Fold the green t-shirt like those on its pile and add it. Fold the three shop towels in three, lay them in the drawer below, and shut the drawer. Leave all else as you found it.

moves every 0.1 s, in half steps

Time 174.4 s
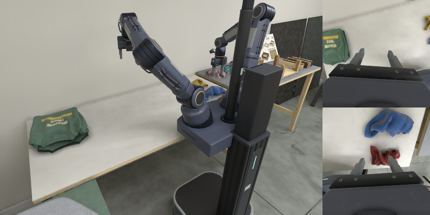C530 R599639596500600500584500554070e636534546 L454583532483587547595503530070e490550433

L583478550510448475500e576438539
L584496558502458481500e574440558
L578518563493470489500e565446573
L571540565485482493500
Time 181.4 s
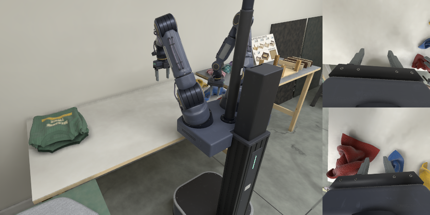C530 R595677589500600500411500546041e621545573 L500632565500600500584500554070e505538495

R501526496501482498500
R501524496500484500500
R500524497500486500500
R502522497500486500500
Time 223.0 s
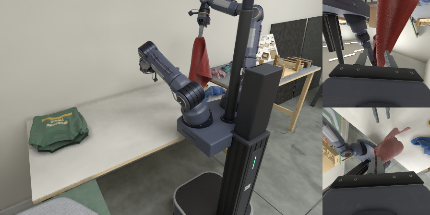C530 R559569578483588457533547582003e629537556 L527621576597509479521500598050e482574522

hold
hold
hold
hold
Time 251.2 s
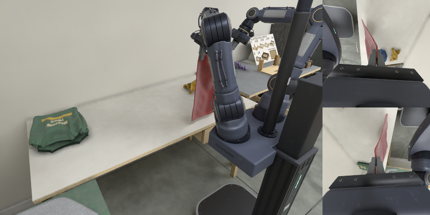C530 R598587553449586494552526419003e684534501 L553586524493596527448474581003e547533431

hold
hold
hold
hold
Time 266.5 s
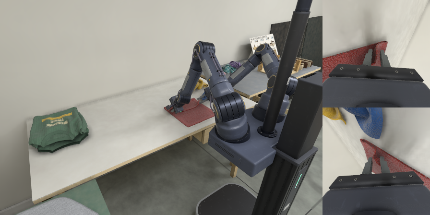C530 R567687589426562527538571441022e664594574 L513687561469571564462429560022e554572510

R502498494500500500503 L502498494500500500503
R502498494 L503498492
R505498491 L506498489
R508498483 L508498486
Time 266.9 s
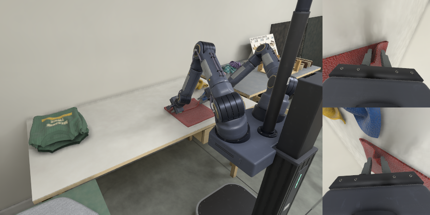C530 R568687588426562527538571440026e664593574 L514687560469571564462429560026e555572510

R512496479 L510496480
R515494474 L514494475
R518494471e502486497 L517494472e514494498
R519494469e502486497 L517494468e516494499
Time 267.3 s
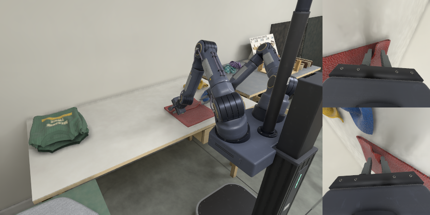C530 R571686583426562527538571440026e666591574 L517686555469570564462429560026e557570510

R516494470500500500503e505490497 L517494468500500500503e514494498
R516494470e505494497 L516494470
R517492472498500496500e495480494 L518494471497500498500
R517492472494502488500e480458490 L518492471489500494500
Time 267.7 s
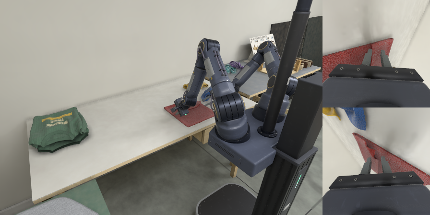C530 R575685577427563527539570440029e666588572 L521685549470571563462430560026e559568509

R515490474489504481500e461440482 L515490471485500491504
R514488475489504479500 L515486468483498489500
R515484474489504479500 L513484467483498489500
R515482474489504479503 L515482468480500490500
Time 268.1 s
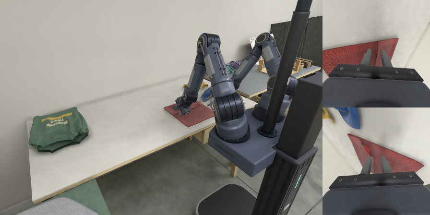C530 R578683572438575523546559434029e657574567 L524683543475580554456441568030e557560502

R514482475488504480500 L515482468480500490500
R514482475488504480500 L515482468482500491503
R515484474489506479505 L516484470483500489500
R514486475489506479500 L516486470481500488500
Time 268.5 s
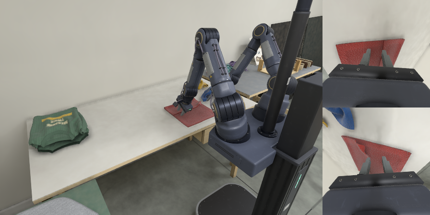C530 R582679567451585518552545427034e646560557 L528679536481589542452454575033e552552493

R514490475489504479500 L516490470480500490500
R514494475489504479500 L516494470482500491500
R514496478489504479500 L518496471483500489500
R513498477488504480500 L517498472483500489503
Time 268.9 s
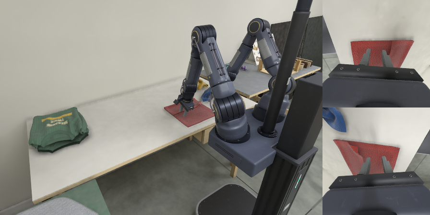C530 R585678562466593512555530422034e632550544 L532678530489595529449469580033e547549487

R514500475488506480503 L517498472481500488500
R516500477489504479500 L519498472480500490500
R514498478490504480500 L518500471482500491504
R514498478490504480500 L517500472483500489500
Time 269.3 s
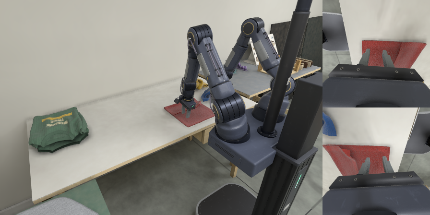C530 R588678557481598505556515418037e619548531 L535678524497599516447485583037e542548484

R513500477489504479500 L518498474483498489500e473506492
R513500477489504479500 L518498474482498491500
R511498483492504484500 L514500478486500492500
hold
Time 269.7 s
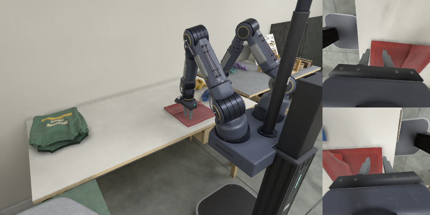C530 R590678553495600498554501416037e610549522 L539678519504600504446499584037e538549482

R504500498498500499500 L502498497498500499500
hold
hold
hold
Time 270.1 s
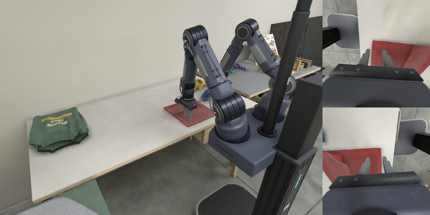C530 R590678553496600497554500416037e609549523 L539678519505600503446500584037e538549482

R470502525
R442504551501500498500
R434506558501500496500
R442506551502500497500
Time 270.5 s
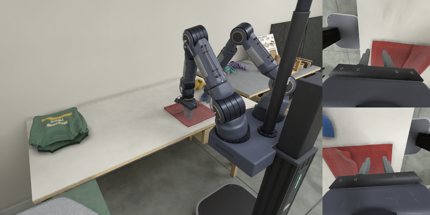C530 R580679561497600498554499416037e603555524 L539678519505600503446500584037e538549482

R449508546
R453508544503500500500
R459510539502500497500
R465510531502500497500
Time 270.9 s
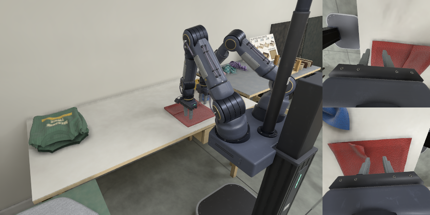C530 R569681571499600499554500416037e596564526 L539678519505600503446500584037e538549482

R472512526
R477512523
R481516518
R482518516
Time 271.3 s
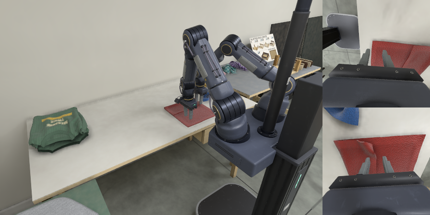C530 R563684576500600500554500416037e593570528 L539678519505600503446500584037e538549482

R487518513
R491520508
R498524503
R500526500
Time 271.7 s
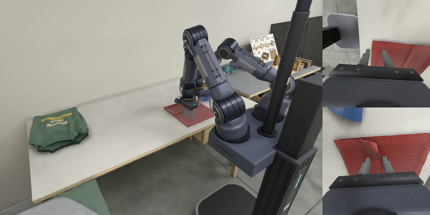C530 R561689578500600500554500416037e591575531 L539678519505600503446500584037e538549482

R501522498
R501514498
hold
hold
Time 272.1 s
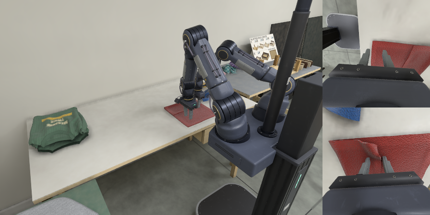C530 R561692578500600500554500416037e590577532 L539678519505600503446500584037e538549482

R503502500500500500496
hold
hold
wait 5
R502502497500500500492
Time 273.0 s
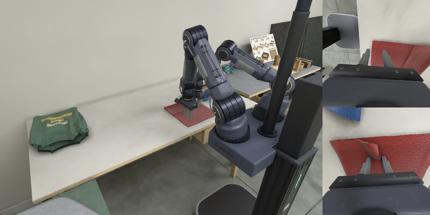C530 R561692579500600500554500416033e590577532 L539678519505600503446500584037e538549482

R503502500
R502500501498500499495
R500502503
R500502503500500500495
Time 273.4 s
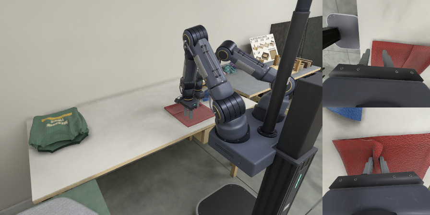C530 R560692579500600500554500416020e590578532 L539678519505600503446500584037e538549482

R500500503500500500500
R500502503498500499495
R499502504
R500500503500500500497
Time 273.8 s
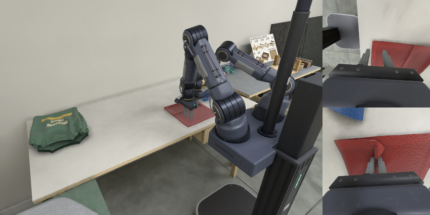C530 R560692580500600500554500416010e590579532 L539678519505600503446500584037e538549482

R499502504
R499502504
R499500504
R499502504
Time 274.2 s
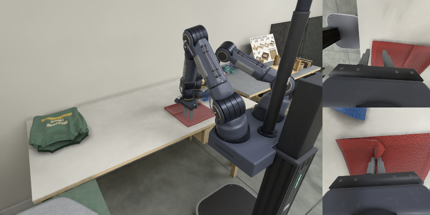C530 R559692581500600500554500416006e590579533 L539678519505600503446500584037e538549482

R499502504
R499500504
R500494503
R502488501
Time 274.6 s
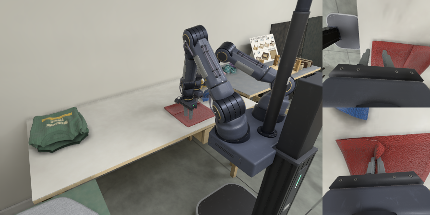C530 R559692582500600500554500416006e590580533 L539678519505600503446500584037e538549482

R500480503
R500476503
R500472503
R499472502
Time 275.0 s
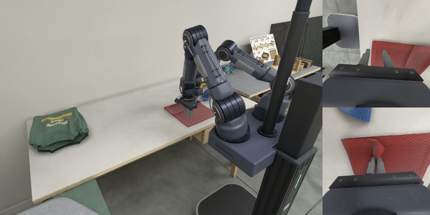C530 R558687583500600500554500416006e591577533 L539678519505600503446500584037e538549482

R499472502
R500474503
R500478503
R500482503
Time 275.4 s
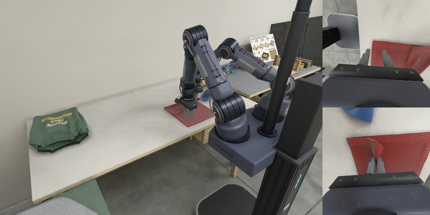C530 R558682583500600500554500416006e592575532 L539678519505600503446500584037e538549482

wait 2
R501498498
hold
R501500498
R504504495494500495500
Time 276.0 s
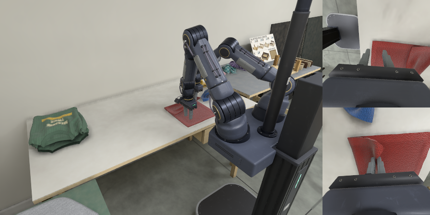C530 R558681584500600500554500416006e592574532 L539678519505600503446500584037e538549482

R506510492486500492500
R507512491483500489500
R507510491483500489500
R507508491483500489500
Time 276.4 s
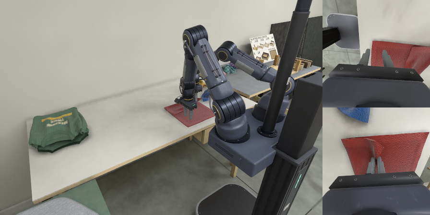C530 R559684582508599488554486417006e591580536 L539678519505600503446500584037e538549482

R505506491485500491500
R505504491485500491500
R506502492485500491506
R506502495488500493500
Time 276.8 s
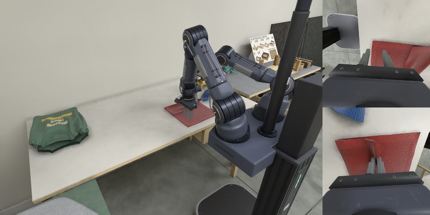C530 R560685581515596477552472419006e591587540 L539678519505600503446500584037e538549482

R504502495494500498519
hold
R502500497
hold
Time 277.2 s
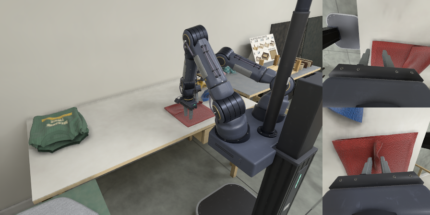C530 R560685580516595474552470420025e591589541 L539678519505600503446500584037e538549482

R501498498498500499511
R502498497
R502498497500500500508
R502496497502500501500
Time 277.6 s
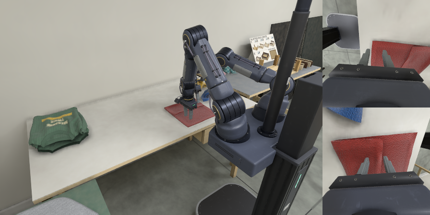C530 R560685580517595474552469420044e591589541 L539678519505600503446500584037e538549482

R504492495503500502500
R508484493505500504500
R510476490509500505500
R514470485509500505500
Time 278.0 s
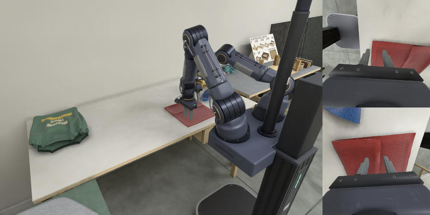C530 R561682579514596477552473419044e591583538 L539678519505600503446500584037e538549482

R516470482509500505500
R518478481508500506500
R518488481506500505500
R522496479506500505500
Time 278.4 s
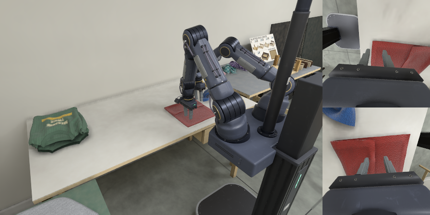C530 R565678575510598483553480418044e593573533 L539678519505600503446500584037e538549482

R524498476506500505497
R527498475505500506500
R528500474505500506500
R532500472507500508500
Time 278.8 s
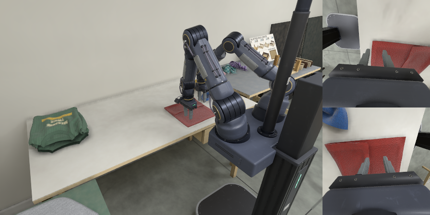C530 R570678570506599487554486417041e597565529 L539678519505600503446500584037e538549482

R535500469507500508500
R537500466506500505500
R539500467506502505500
R541500466505500506497
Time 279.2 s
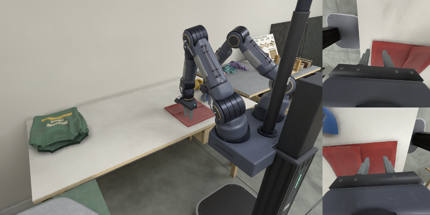C530 R578678563501600493554493416041e601558526 L539678519505600503446500584037e538549482

R545502462505500506500
R546502460506500505500
R545502462506500505500
R528500477
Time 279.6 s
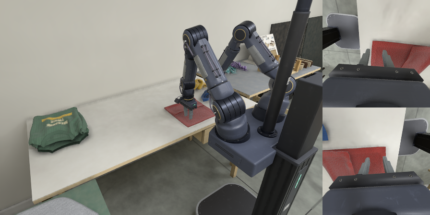C530 R588679555496600497554500416038e608551524 L539678519505600503446500584037e538549482

hold
hold
hold
hold
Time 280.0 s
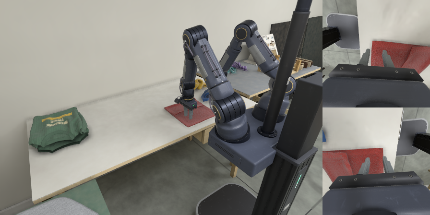C530 R589679555496600497554500416038e609551524 L539678519505600503446500584037e538549482

hold
R504522495 L501522498
R506542492 L501546498
R508548493 L502554501
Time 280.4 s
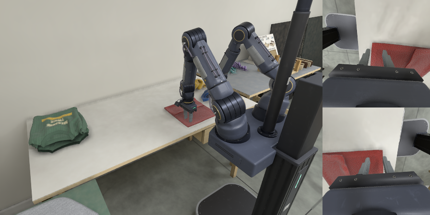C530 R590685554496600497554500416038e607554527 L539684519505600503446500584037e537552486

R508544493 L503548500
R506536492 L502540497
R505528494 L501532498
R504520495 L501520498
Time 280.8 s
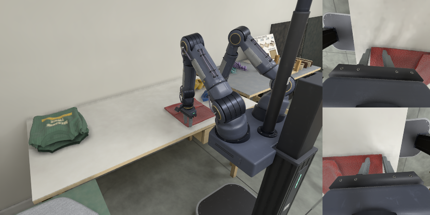C530 R591693553496600497554500416038e604559532 L539693519505600503446500584037e536559493

R504512498 L501512498
R501504498 L501506498
hold
R501504498500500500493 L501506498500500500494
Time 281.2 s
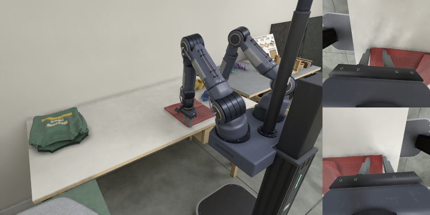C530 R591693553496600498554500416038e604560533 L539693519504600503446499584037e536560494

hold
hold
hold
hold
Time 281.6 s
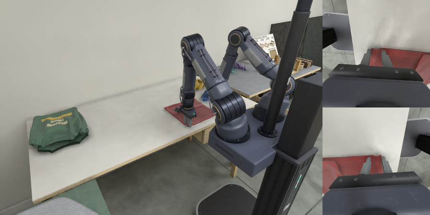C530 R591693553495600498554501416031e604560533 L539693519504600504446499584031e536560494

hold
R502504497498500499495 L501506496498500499495
R501504498 L501506498
R502504501498500499493 L501506498497500500494
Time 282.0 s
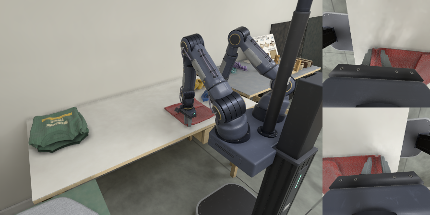C530 R590693553496600498554501416020e604560533 L539693520504600504446498584021e536560494

R500504503 L500506500
R500504503500500500496 L500506500497500498494
R499504504 L499506502
R499504504500500500494 L497506500498500499495
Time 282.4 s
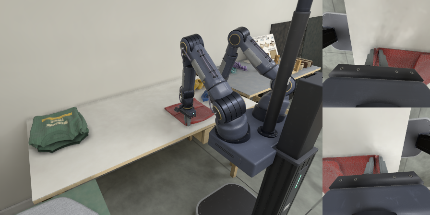C530 R590693554495600498554501416010e604560533 L538693521504600504446499584010e536560494

R498504506 L498506503
R499504504500500500497 L499506502500500500497
R499504504 L498506503
R499504504 L496506502
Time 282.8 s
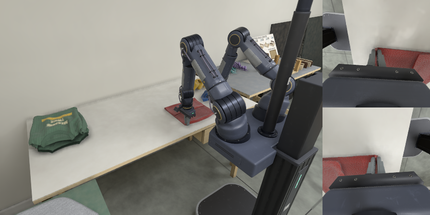C530 R590693555495600498554500416006e604561534 L538693521504600504446499584005e536561494

R496504505 L498506503
R495504506 L496506505
R498504506500500500490 L496506505
R498502506 L496504505
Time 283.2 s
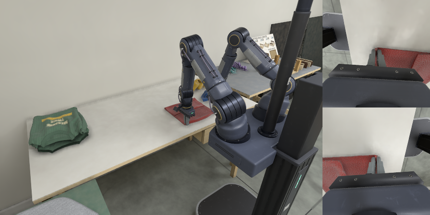C530 R589693556495600497554500416004e604561534 L537693522504600503446500584005e535561494

R499494504502500501500 L498494503
R499482504503500502500 L498482503503500502500
R499470504503500502500 L498472503505500504500
R499464504505500504500 L498464506505500504500
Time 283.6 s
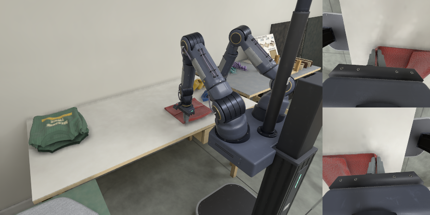C530 R588689557494600499554503416004e605558532 L536689523503600506446497584005e536558492

R495464506508500503500 L497462508505500504500
R493462512508500503500 L494462511506500505500
R492462514506500502500 L491460515
R489462517503502502500 L488460519503500502500
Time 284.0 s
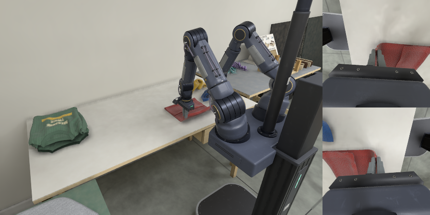C530 R586681560492600504554508416004e608553527 L534681526500600509446493584005e539552487

R486460525 L486460525e491486475
R484460530502500501500 L482460529502500501500
R479464537 L477464536
R476472540500500500500 L476472540498500499500
